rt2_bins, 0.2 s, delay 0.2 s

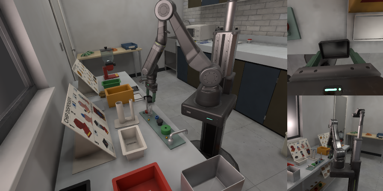R 158 -386 26, 12 -5 -99, -43 -90 0, 89. Base. Camera 923 271 564, -65 -61 -45, -65 75 -9

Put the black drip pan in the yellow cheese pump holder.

0 129 107 135 131 133 125 71 128 128 128
